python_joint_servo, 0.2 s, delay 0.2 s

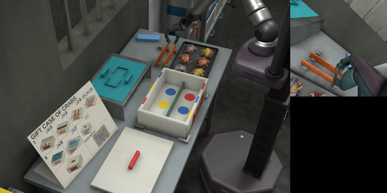R joints 25 53 19 100 -17 -6 -10, 605 -44 126, 0 0 -100, 98 18 0, 21, tips 15 29 124, 24 65 126, 6 64 125, -10 40 66, -21 39 59. Torso joints 825. Base. Camera -289 1613 1429, 40 -61 -69, -83 -55 0
arm.servo_j([0.438, 0.925, 0.331, 1.751, -0.305, -0.101, -0.181])
arm.gripper.move(0.021)
arm.move_thumb(0.015, 0.029, 0.124)
arm.move_index(0.024, 0.065, 0.126)
arm.move_middle(0.006, 0.064, 0.125)
arm.move_ring(-0.010, 0.040, 0.066)
arm.move_little(-0.021, 0.039, 0.059)
torso.move(0.825)
base.move(0.000, 0.000, 0.000)

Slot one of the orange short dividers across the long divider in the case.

arm.servo_j([0.414, 0.987, 0.306, 1.720, -0.308, -0.127, -0.190])
arm.move_middle(0.006, 0.065, 0.125)
arm.move_little(-0.022, 0.039, 0.060)
